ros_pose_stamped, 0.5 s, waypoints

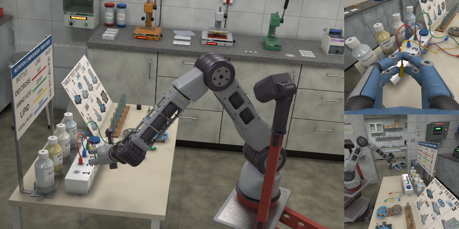R 860 300 152, 80 -35 -48, -45 -89 -10, 0, tips 19 -4 146, 18 5 147, -18 12 145, -18 -13 145. Base. Camera -1 1514 1025, 38 -82 -42, -89 -45 7
pose: {position: {x: 0.8596, y: 0.3002, z: 0.1523}, orientation: {x: 0.831, y: -0.224, z: 0.503, w: 0.076}}
gripper: {position: 0.0000}
thumb: {thumb_x: 0.0188, thumb_y: -0.0040, thumb_z: 0.1464}
index: {index_x: 0.0184, index_y: 0.0052, index_z: 0.1466}
middle: {middle_x: -0.0184, middle_y: 0.0124, middle_z: 0.1452}
ring: {ring_x: -0.0184, ring_y: -0.0127, ring_z: 0.1455}
base: {forward: 0.0000, left: 0.0000, turn_left: 0.000}

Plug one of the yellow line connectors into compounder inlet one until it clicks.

pose: {position: {x: 0.9142, y: 0.3167, z: 0.1447}, orientation: {x: 0.728, y: -0.039, z: 0.678, w: 0.094}}
thumb: {thumb_x: 0.0189, thumb_y: 0.0012, thumb_z: 0.1429}
index: {index_x: 0.0184, index_y: -0.0044, index_z: 0.1411}
middle: {middle_x: -0.0184, middle_y: 0.0044, middle_z: 0.1422}
ring: {ring_x: -0.0184, ring_y: -0.0037, ring_z: 0.1425}
base: {forward: -0.0001, left: 0.0000, turn_left: 0.000}
